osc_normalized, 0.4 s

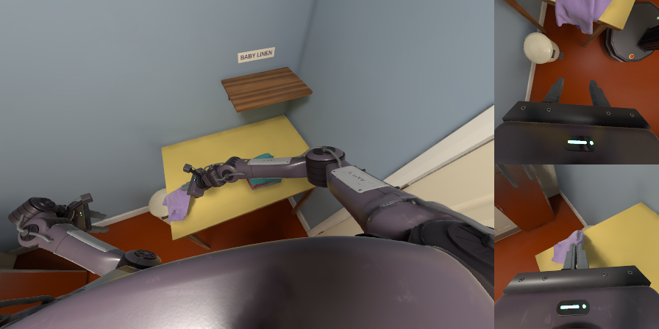R 482 199 185, 21 75 -63, 97 -26 1, 2. L 390 512 176, 7 -17 -98, -92 -40 0, 50. Base. Camera 126 -10 840, 54 -10 -83, -18 -98 0

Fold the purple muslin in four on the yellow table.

[0.082, -0.386, -0.070, -0.061, 0.027, 0.036, 0.99, 0.100, -0.267, -0.062, 0.056, 0.021, -0.061, 0.08, 0.000, 0.000, 0.000]
